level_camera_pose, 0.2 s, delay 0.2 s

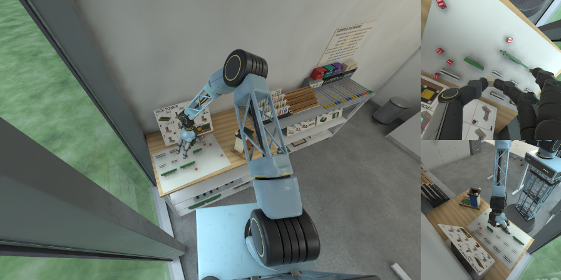R -139 935 659, -4 100 -5, -60 -6 -80, 9, tips 0 -17 174, 30 94 176, 0 15 176, -30 95 176. Camera 1086, 0 80 60, 100 0 0
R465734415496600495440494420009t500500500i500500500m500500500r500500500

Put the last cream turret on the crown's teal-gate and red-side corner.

R493719420497600494440493420000t500526487m500460476
